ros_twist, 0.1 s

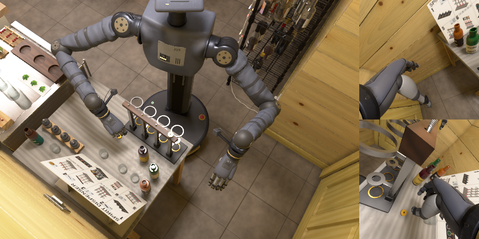R 424 -158 123, -4 3 -100, 42 91 1, 23, tips 15 21 124, 16 73 126, 6 43 74, -10 40 66, -21 39 59. L 520 340 242, 0 0 -100, -97 26 0, 96, tips 15 12 123, 21 -106 124, 4 -106 125, -13 -107 122, -28 -104 102. Base. Camera 885 224 1463, -41 -8 -91, -29 96 4

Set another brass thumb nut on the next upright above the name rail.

right_twist: {linear: {x: -0.012, y: -0.070, z: -0.129}, angular: {x: -0.10, y: -0.12, z: -0.16}}
right_gripper: {position: 0.023}
right_thumb: {thumb_x: 0.000, thumb_y: 0.000, thumb_z: 0.000}
right_index: {index_x: 0.000, index_y: 0.000, index_z: 0.000}
right_middle: {middle_x: 0.000, middle_y: 0.000, middle_z: 0.000}
right_ring: {ring_x: 0.000, ring_y: 0.000, ring_z: 0.000}
right_little: {little_x: 0.000, little_y: 0.000, little_z: 0.000}
left_twist: {linear: {x: 0.000, y: 0.000, z: 0.000}, angular: {x: 0.00, y: 0.00, z: 0.00}}
left_gripper: {position: 0.096}
left_thumb: {thumb_x: 0.000, thumb_y: 0.000, thumb_z: 0.000}
left_index: {index_x: 0.000, index_y: 0.000, index_z: 0.000}
left_middle: {middle_x: 0.000, middle_y: 0.000, middle_z: 0.000}
left_ring: {ring_x: 0.000, ring_y: 0.000, ring_z: 0.000}
left_little: {little_x: 0.000, little_y: 0.000, little_z: 0.000}
cmd_vel: {linear: {x: 0.000, y: 0.000}, angular: {z: 0.00}}
